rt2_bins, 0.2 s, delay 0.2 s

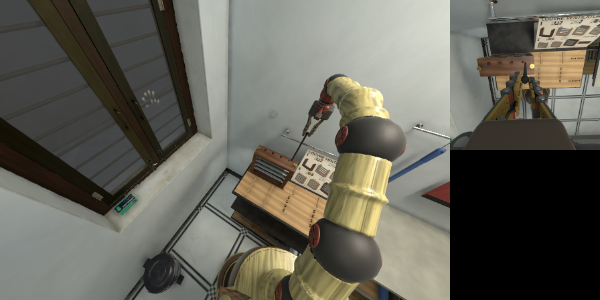R 755 -109 572, 3 0 -100, -36 -93 -1, 15. Base. Camera 58 206 1157, 62 14 -77, 22 -97 0

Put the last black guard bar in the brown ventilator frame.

0 128 130 127 127 127 128 244 128 128 128
